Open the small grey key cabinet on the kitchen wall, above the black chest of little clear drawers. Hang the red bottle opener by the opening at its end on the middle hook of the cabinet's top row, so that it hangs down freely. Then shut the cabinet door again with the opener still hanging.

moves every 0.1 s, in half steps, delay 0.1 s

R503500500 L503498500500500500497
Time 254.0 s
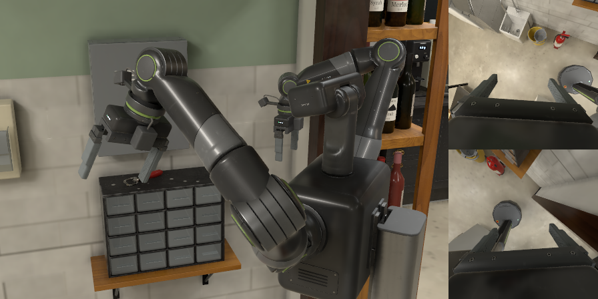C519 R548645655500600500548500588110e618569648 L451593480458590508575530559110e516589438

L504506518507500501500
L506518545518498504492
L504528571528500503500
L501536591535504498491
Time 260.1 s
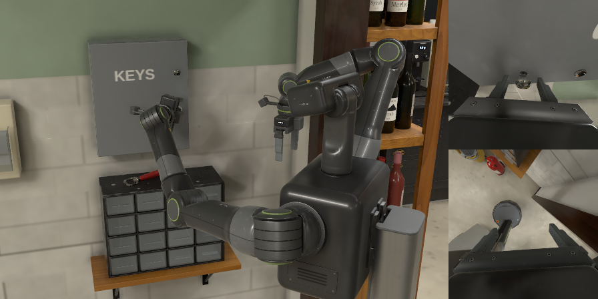C519 R548645656500600500548500588110e618569647 L463617683522513597525403508060e477654578

hold
L501498496500500500460
L501498496500500500466
hold
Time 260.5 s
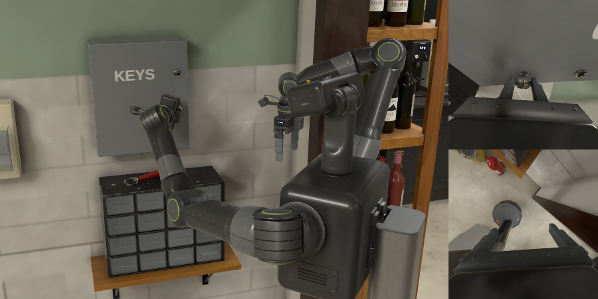C519 R548645656500600500548500588110e618569647 L463617683522513597525403508034e477654578

L501498493
L503498483503502500500
L505498469
L507496450507500501500
L506496431508502500500
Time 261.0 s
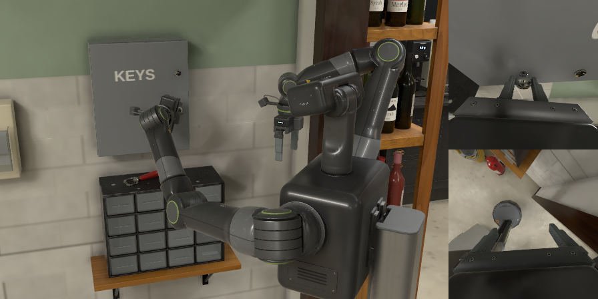C519 R548645656500600500548500588110e618569647 L463617681523513596525403507034e477656577

L502496412510502501500
L495496402511502500500
L488496401511502497500
L481496403511502497500
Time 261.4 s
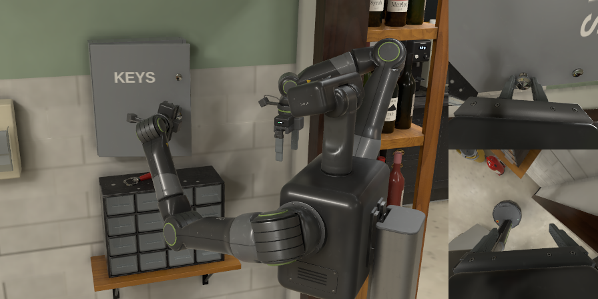C519 R548645656500600500548500588110e618568647 L463616664525507597527404500034e474669571

L471496404510502496500
L465496407508502494500
L457496410510502493500
L448496413508502491500
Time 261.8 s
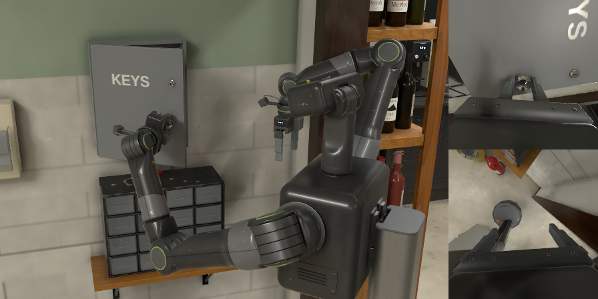C519 R548645656500600500548500588110e619569647 L458616643529498596526404491034e467677557

L441496417507502493500
L436496423508502491500
L430498429508500491500
L426498436506500491500
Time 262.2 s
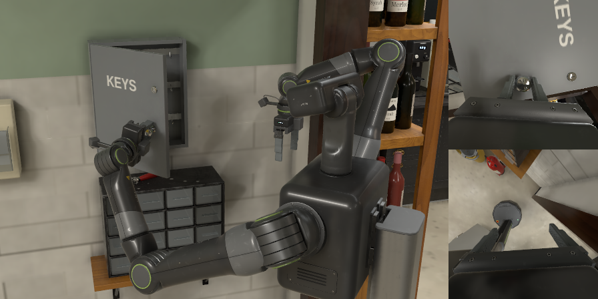C519 R548645656500600500548500588110e619569647 L445616626532490594520404483034e457679540

L422498443506502491500
L416498449506502491500
L412498456504500490500
L412498464504500490500
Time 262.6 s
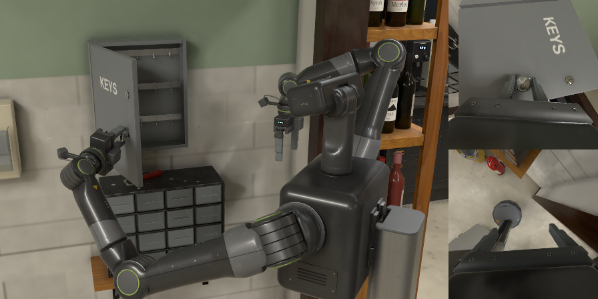C519 R548645656500600500548500588110e619569648 L425616612535482592513404477034e449672526

L422498474501500490500
L436498482500500492500
L453498488500500494500
L470498490
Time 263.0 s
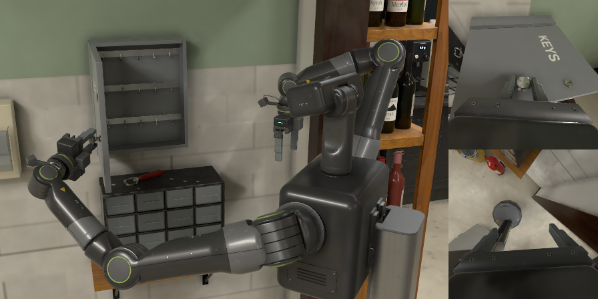C519 R548645656500600500548500588110e619569648 L410615608535478591506404475034e446664526

L486498492
L496498493499496499500
hold
hold
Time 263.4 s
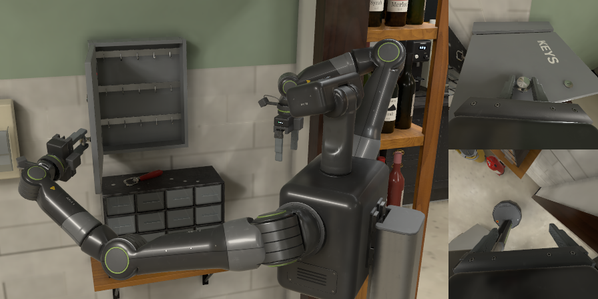C519 R548645656500600500548500588110e619569648 L406615608535477591505403474034e445660527

L501498493499498499519
hold
hold
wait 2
L503500497500500500500
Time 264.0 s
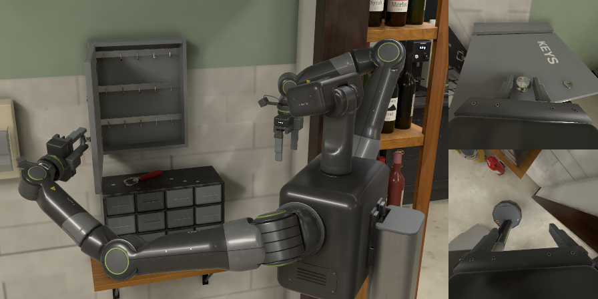C519 R548645656500600500548500588110e619569648 L406615607534478591505403474048e445660527

L503500494
L500502472497498506500
L499508443493496513500
L513514423489494523500
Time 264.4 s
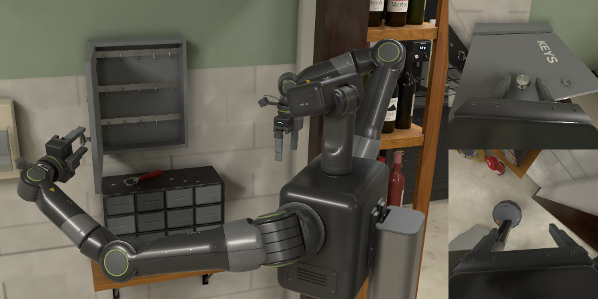C519 R548645656500600500548500588110e619569648 L405616605534479592506403475053e445661525

L532522416485492533500
L559534440478494540500
L582546474475498543500
L592552509478500546500
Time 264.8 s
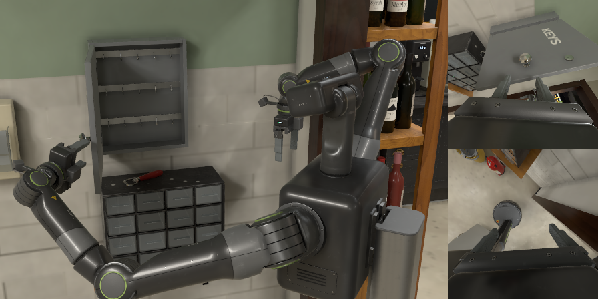C519 R548645655500600500548500588110e619569648 L412621589532498595530405488053e445667509

L589554534481500545510
L581552554484500545500
L571550564486500545519
L559544574491498544500
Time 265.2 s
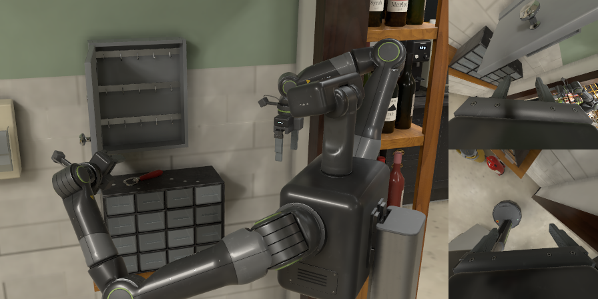C519 R548645655500600500548500588110e618569648 L432635598526526593564423504063e450678515

L548538583493498544510
L535534590492498540500
L524532596490498535508
L518532599488498533500
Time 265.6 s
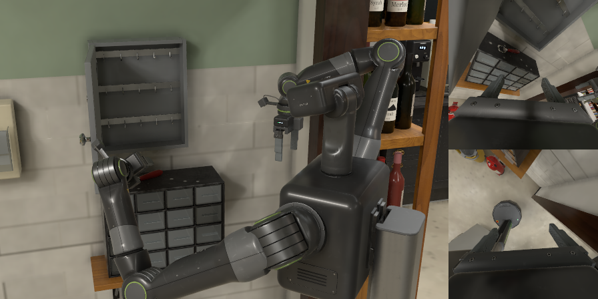C519 R548645655500600500548500588110e618569647 L441643614515537592583445508080e457683532

L515534596485498530500
L512536593483500528500
L508540592482500527500
L505544592482500527500
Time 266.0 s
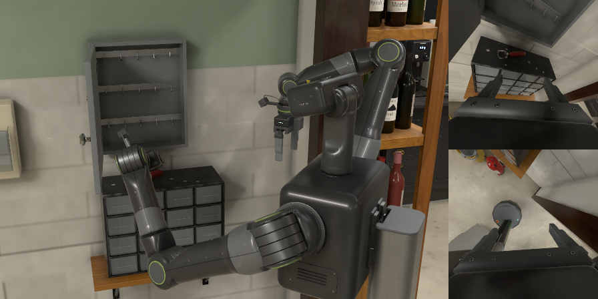C519 R548645656500600500548500588110e619569648 L444651637505549587593467513088e469682555

L502546589480500526500
L500542589482500524500
L498538585485500524500
L499528566488500521500
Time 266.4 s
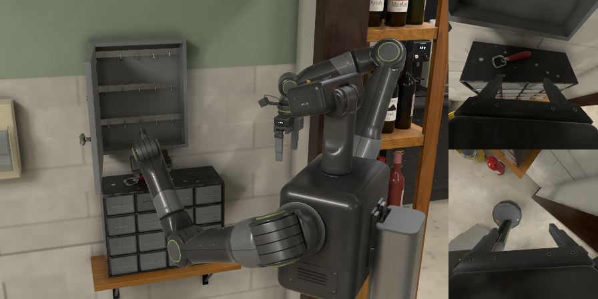C519 R548645656500600500548500588110e618569647 L445660658495561579598487516088e479676570

L501516545493500516500
L497506520497498509500
hold
L500498494
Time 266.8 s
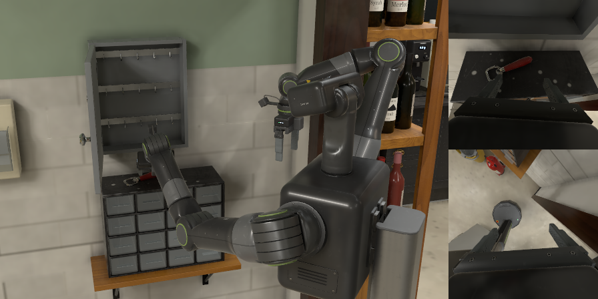C519 R548645656500600500548500588110e618568647 L445665670488566574599500516088e483670577

hold
L501502499500500500506
L499516510
L497530520
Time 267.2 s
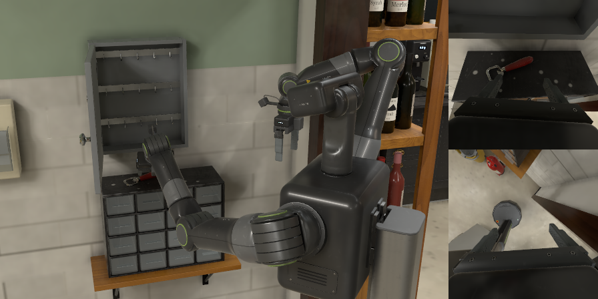C519 R548645656500600500548500588110e618569647 L444666670487566574599500516088e483670577

L496538527
L493536530503498500500
L490522530506498500500
L489506528510496501500
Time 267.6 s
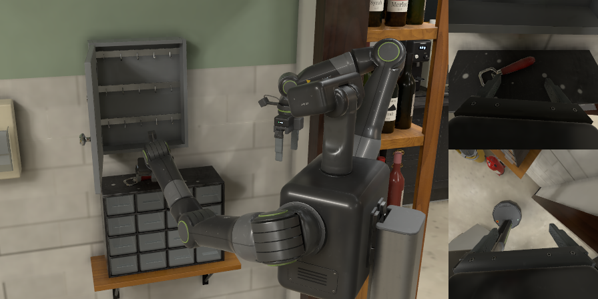C519 R548645656500600500548500588110e618569647 L443674677487565574599500517094e484668578

L488502527510494501500
L489498526510496501500
L493494524510496501500
L495496520509494503500
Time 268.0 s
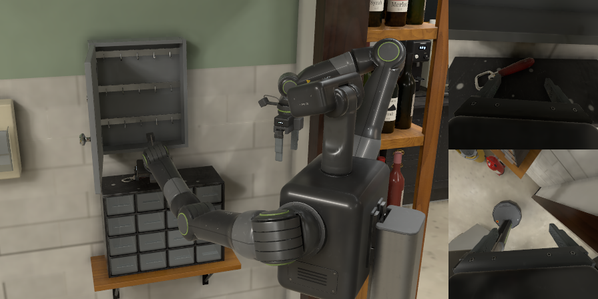C519 R548645656500600500548500588110e618569647 L440675684484560578598500520094e483664580

L496496516509496503500
L497496511507496501500
L500496503504498501500
L503498497
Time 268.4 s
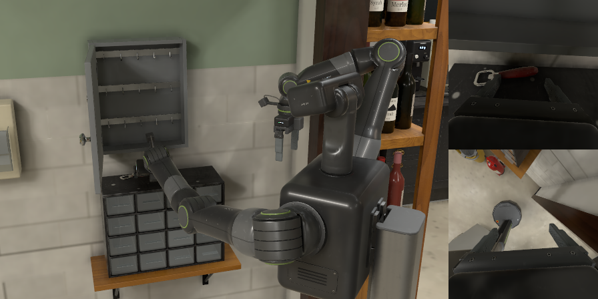C519 R548645656500600500548500588110e618569647 L438674689481555581597500523094e484660581

hold
hold
hold
hold
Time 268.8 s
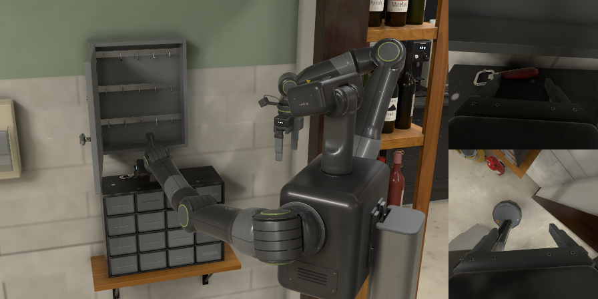C519 R548645656500600500548500588110e618569647 L438675689480555581597500523094e484660581

L504498493
L506496491
hold
hold
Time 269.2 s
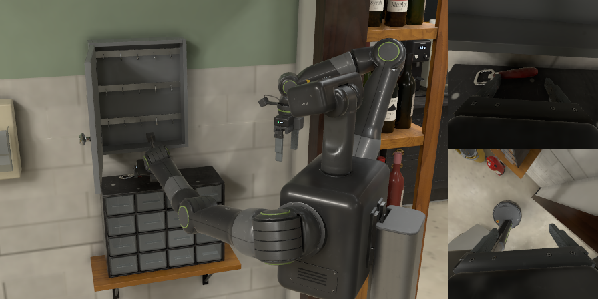C519 R548645656500600500548500588110e618569647 L439674689480555581597500523094e484660581

hold
L501492496504506513500
L499486499507512524500
L494486506510510524500
L490488513513504518500
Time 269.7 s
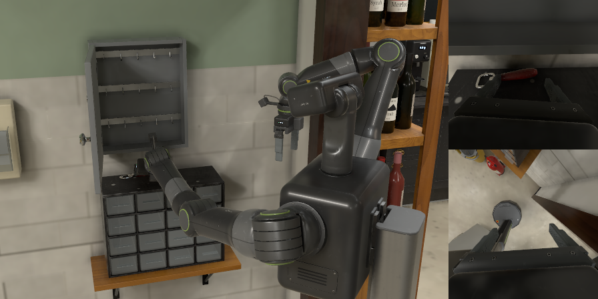C519 R548645656500600500548500588110e618569647 L438673690479550584598511518094e484662581

L490494518514494511500
L489498520516488504500
L492500517511488500500
L492500511507490499500
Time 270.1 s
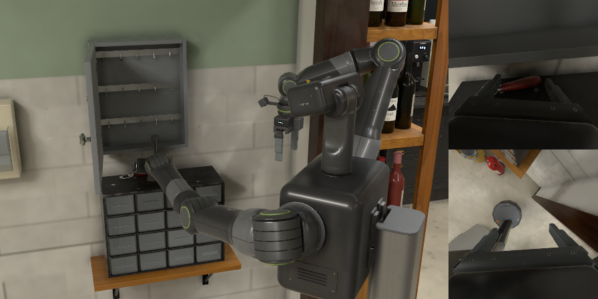C519 R548645656500600500548500588110e618569647 L435672695473540588596516523094e485660582

L493498501506494500500
L491496492503496500500
L496496484
L498496479496502499500
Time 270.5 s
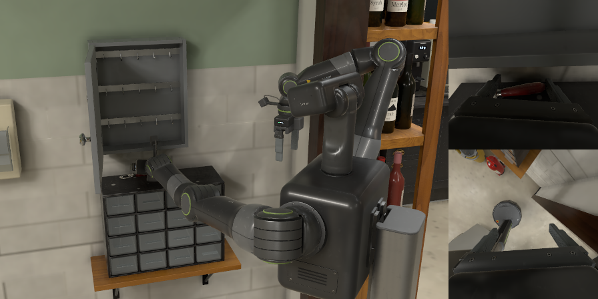C519 R548645656500600500548500588110e618568647 L433673697468537588595514529094e485652584

L501500473493504496500
L502496469491504497500
L501500459487504496500
L498498451483504495500
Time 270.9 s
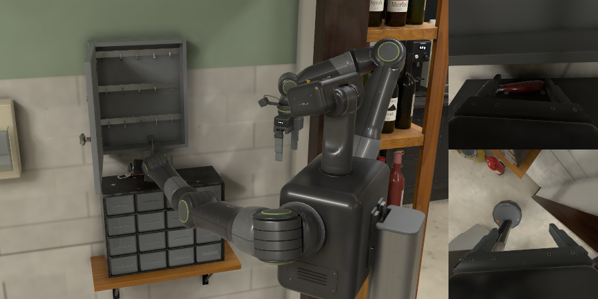C519 R548645656500600500548500588110e618568647 L432673693471541586596513526094e484658582

L495502445483502492500
L492504442483498486500
L489504445483496486500
L487502451484496487500
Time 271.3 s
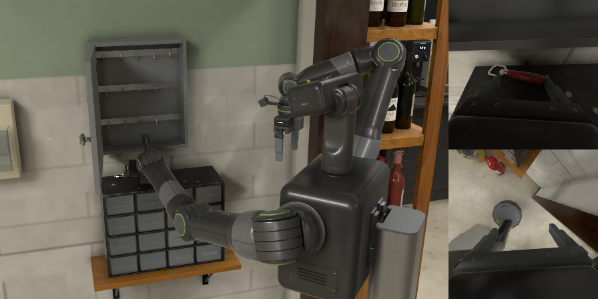C519 R548645656500600500548500588110e618569647 L431673683475554580597510524094e481664578

L487502459487496490500
L491500469490496493500
L496500482
L500498492499500499500
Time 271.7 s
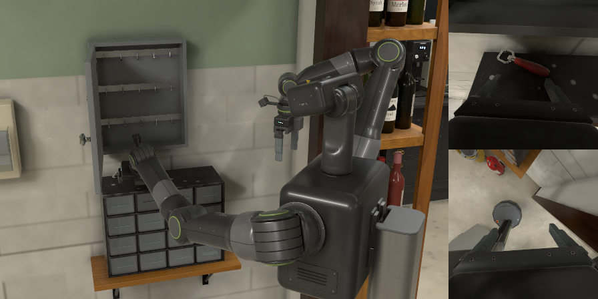C519 R548645656500600500548500588110e618569647 L427674674477564573596505526094e478664575

hold
hold
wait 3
L503498497
hold
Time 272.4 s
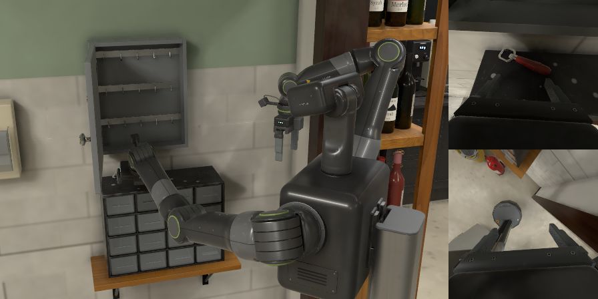C519 R548645656500600500548500588110e618569647 L427674674478564573596504526094e478664575

L501498496
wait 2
L511496500508500500500
L523494505517498500500
L523496514520496500500
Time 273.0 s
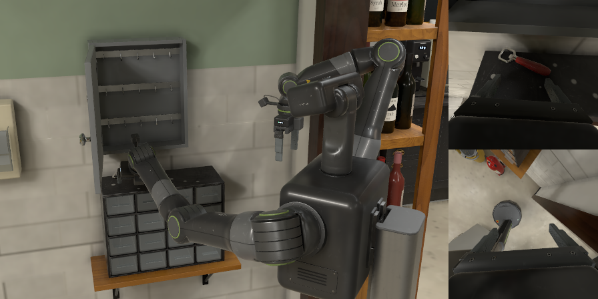C519 R548645656500600500548500588110e618569647 L428674674478563575596504526094e478665575

L514498522518496501500
L505500530516498501500
L495500534514500503500
L490498530513502504500
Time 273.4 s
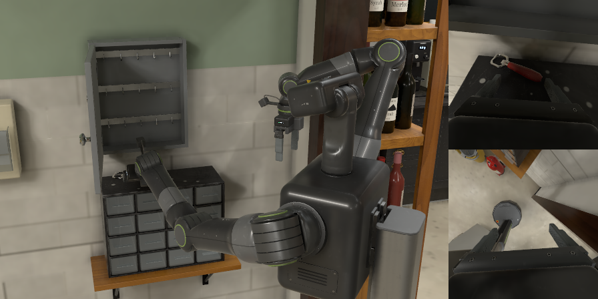C519 R548645656500600500548500588110e618569647 L431674680475552582596500529094e482669576

L490498518509500503500
L490496504
L493496493503500500500
L498498479
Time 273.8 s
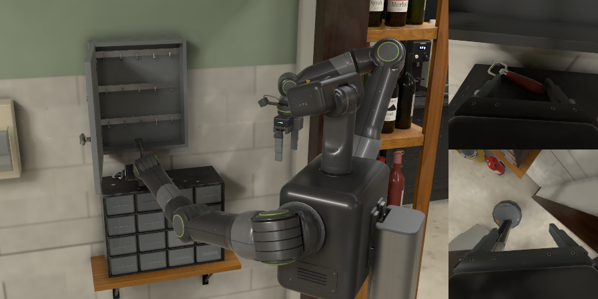C519 R548645656500600500548500588110e618569647 L428674685475546585596500528094e480664577

L500498469500498500500
L497498463
L493498462500498500500
L488498458497498500500
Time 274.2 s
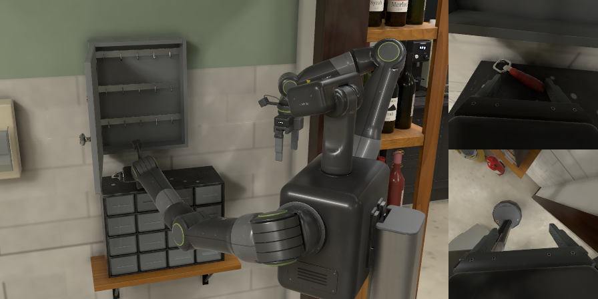C519 R548645656500600500548500588110e618569647 L427674679474546585596500529094e480672574

L484498456497498500460
L478498456499498499460
L478500459499498499460
L483498466500498500500
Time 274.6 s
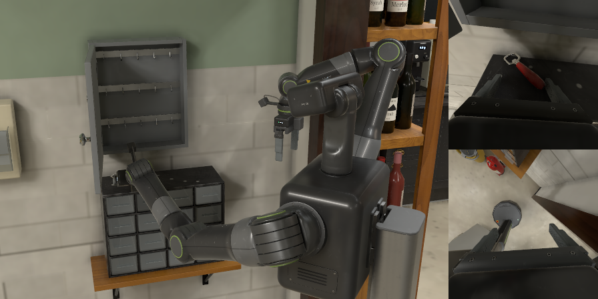C519 R548645656500600500548500588110e618569647 L423674672473547584595500531094e479676571

L487498473500496500500
L493498482497496500460
L498498490
L500496494
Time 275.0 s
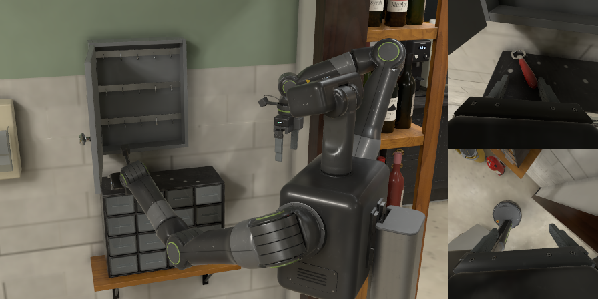C519 R548645656500600500548500588110e619569647 L420674666471548583594500533056e477678568

hold
hold
L501498496
hold
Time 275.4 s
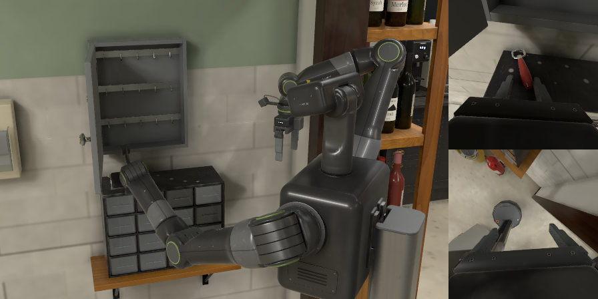C519 R548645656500600500548500588110e618569647 L420674666471549582594500533044e477678568

hold
L501498499496496493500
L500496503493490487500
L499494504490488485500
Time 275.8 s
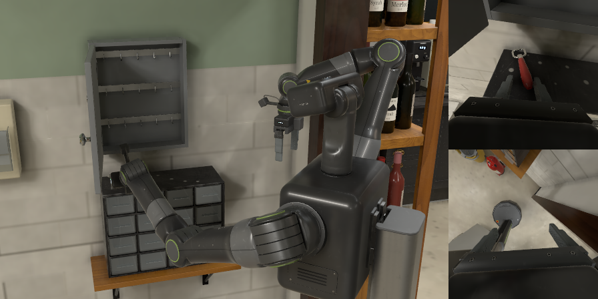C519 R548645656500600500548500588110e618569647 L419674667471551581593498535044e477676568

L500496506487488482491
L499494504487486482500
L499494504487486482500
L500494506487488482500
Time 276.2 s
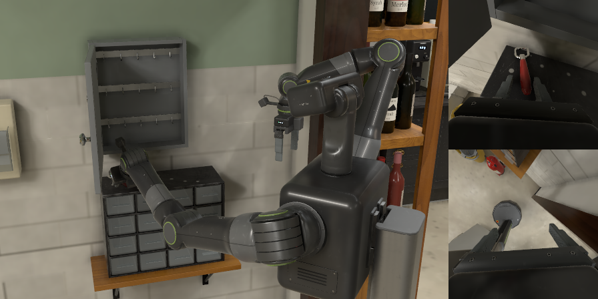C519 R548645656500600500548500588110e618569647 L419674669471562572588489545040e475667572

L500494506488488483500
L499500504491490489500
L499504501496494493500
L501502499
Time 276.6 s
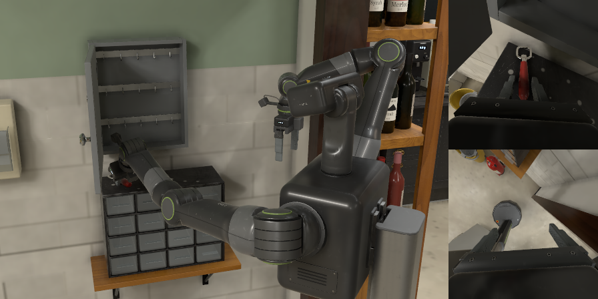C519 R548645656500600500548500588110e619569647 L418674671473571565583483553035e474652576

hold
hold
L504498493500500500465
hold
hold
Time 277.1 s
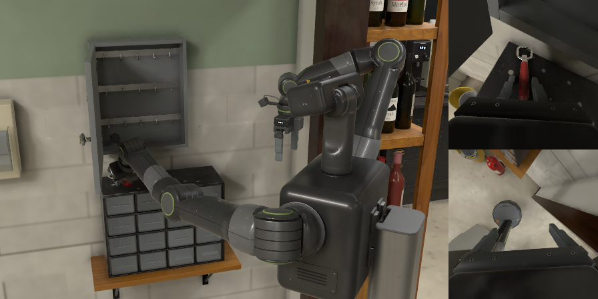C519 R548645656500600500548500588110e618569647 L418674672473572564582483554035e474649577

hold
hold
hold
hold
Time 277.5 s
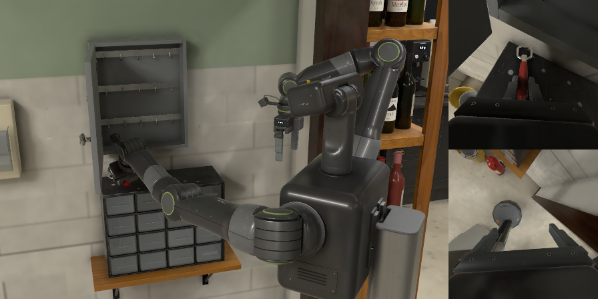C519 R548645656500600500548500588110e619569647 L418674672473572564582483554022e474649577

hold
hold
hold
L506496491
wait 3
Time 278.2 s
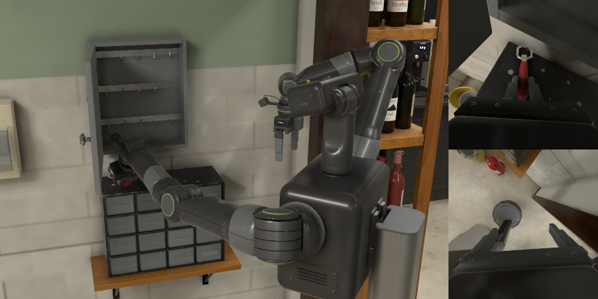C519 R548645656500600500548500588110e619569647 L418674671473571564582483554022e474650577

L510486482507504501500
L515476467514506503500
L519478449518508501500
L525480435521508501500
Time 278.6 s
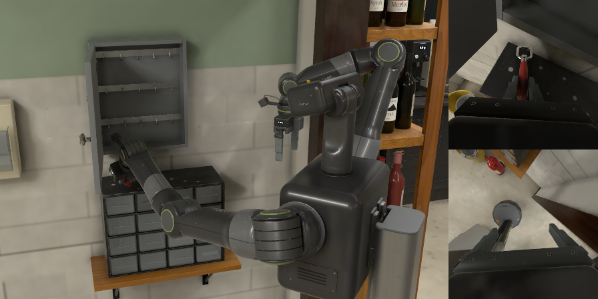C519 R548645656500600500548500588110e619569647 L420671667474567570584480550022e474659574

L530480423527510501500
L539474418533512504500
L542460432540512508500
L539440457545512511500
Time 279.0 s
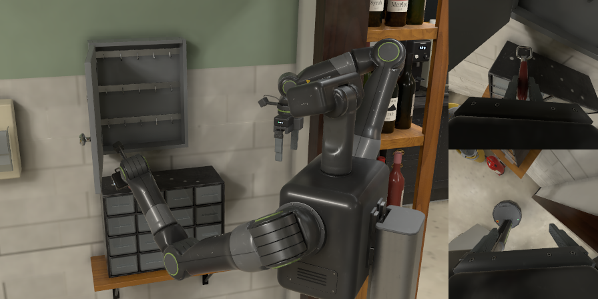C519 R548645656500600500548500588110e619569647 L427666651478549585588473539022e476683563

L531416491550512512500
L521398518552510512500
L517390534551508511500
L515390539550506509500
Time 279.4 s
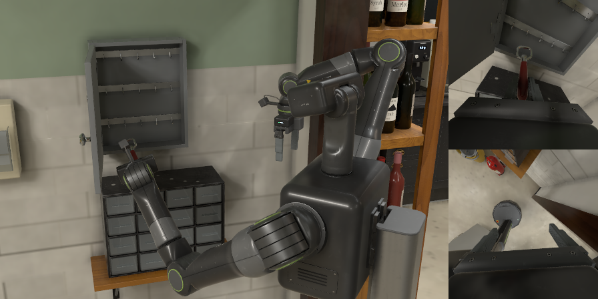C519 R548645656500600500548500588110e619569648 L433647651483512598593470520022e478691559

L515390539548504508500
L517390537547504509500
L523390534547504509500
L526390531545502508500
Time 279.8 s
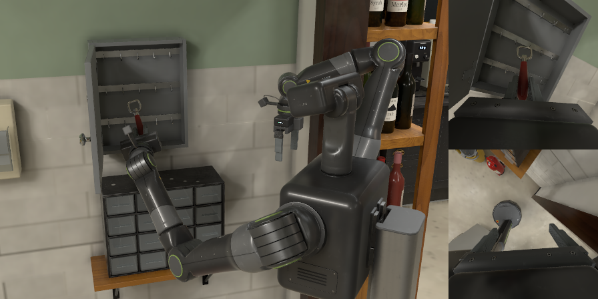C519 R548645656500600500548500588110e618569647 L436623661487476596596472506022e479684564

L524396529540500505500
L522406529533496501500
L517426525523496500500
L514448520514496500500
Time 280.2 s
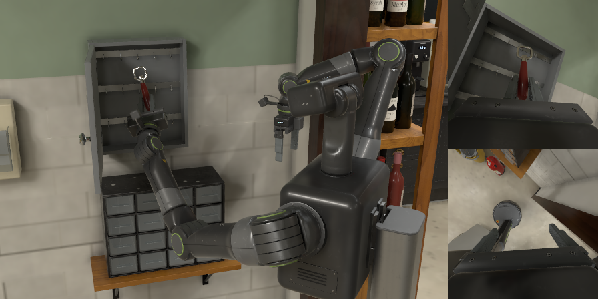C519 R548645656500600500548500588110e618569647 L441600670487449585597475499022e480672574

L509470508508496500500
L506486497
hold
hold
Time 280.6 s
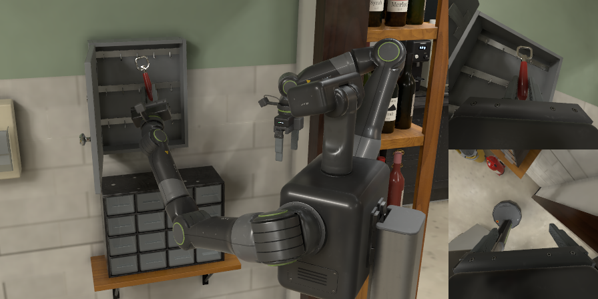C519 R548645656500600500548500588110e618568647 L442596672486446583597475500022e481669576

L503498497
L499496513
L496496530
L493496535
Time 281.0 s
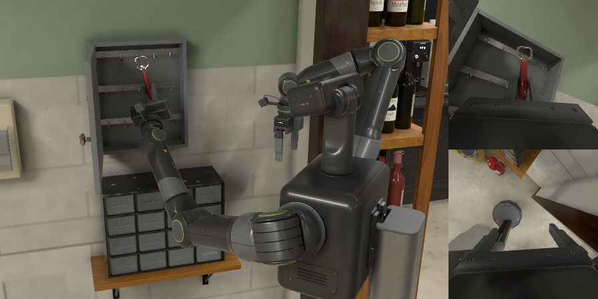C519 R548645656500600500548500588110e618569647 L441596675486446583597475500022e480667576

L492498534
L492498531
L495496526
L497496514
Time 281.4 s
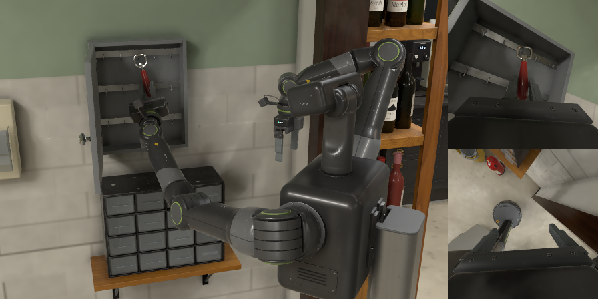C519 R548645656500600500548500588110e618569647 L439596684486446583597475500022e479657579

L499498504
L503502497
L506506494
L510510493
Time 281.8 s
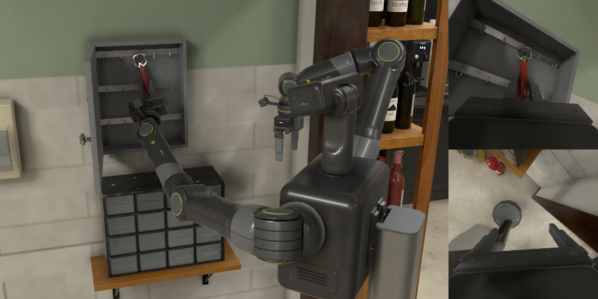C519 R548645656500600500548500588110e618569647 L438596686486446583597475500022e479651580

L510510493
hold
hold
L504502493
